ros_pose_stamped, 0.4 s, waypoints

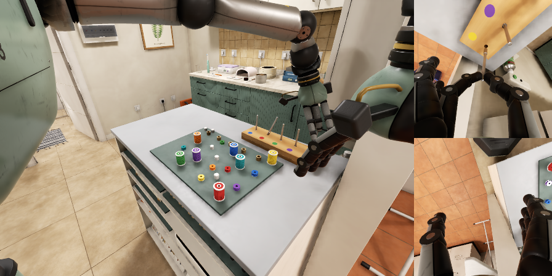R 446 -191 244, 0 0 -100, 0 100 0, 126, tips 0 -75 145, 23 74 147, 0 74 147, -23 74 147. L 771 85 138, 21 -29 -93, 71 70 -6, 1, tips 0 10 145, 23 -78 145, 0 -9 146, -23 -78 145. Base. Camera 211 -253 422, 36 79 -49, 90 -44 -5
right_pose: {position: {x: 0.4461, y: -0.1909, z: 0.2443}, orientation: {x: 0.000, y: -1.000, z: 0.000, w: 0.001}}
right_gripper: {position: 0.1261}
right_thumb: {thumb_x: 0.0000, thumb_y: -0.0753, thumb_z: 0.1451}
right_index: {index_x: 0.0230, index_y: 0.0736, index_z: 0.1467}
right_middle: {middle_x: 0.0000, middle_y: 0.0736, middle_z: 0.1467}
right_ring: {ring_x: -0.0230, ring_y: 0.0736, ring_z: 0.1467}
left_pose: {position: {x: 0.7707, y: 0.0851, z: 0.1385}, orientation: {x: 0.373, y: 0.910, z: -0.095, w: 0.156}}
left_gripper: {position: 0.0009}
left_thumb: {thumb_x: 0.0000, thumb_y: 0.0100, thumb_z: 0.1446}
left_index: {index_x: 0.0230, index_y: -0.0779, index_z: 0.1449}
left_middle: {middle_x: 0.0000, middle_y: -0.0086, middle_z: 0.1463}
left_ring: {ring_x: -0.0230, ring_y: -0.0776, ring_z: 0.1448}
base: {forward: 0.0000, left: 0.0000, turn_left: 0.000}

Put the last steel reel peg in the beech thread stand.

right_pose: {position: {x: 0.4463, y: -0.1916, z: 0.2442}, orientation: {x: 0.000, y: -1.000, z: 0.000, w: 0.000}}
left_pose: {position: {x: 0.7716, y: 0.0838, z: 0.1265}, orientation: {x: 0.374, y: 0.910, z: -0.095, w: 0.155}}
left_gripper: {position: 0.0000}
left_thumb: {thumb_x: 0.0000, thumb_y: 0.0018, thumb_z: 0.1411}
left_index: {index_x: 0.0230, index_y: -0.0784, index_z: 0.1447}
left_middle: {middle_x: 0.0000, middle_y: 0.0038, middle_z: 0.1411}
left_ring: {ring_x: -0.0230, ring_y: -0.0772, ring_z: 0.1450}
base: {forward: -0.0002, left: 0.0004, turn_left: 0.000}
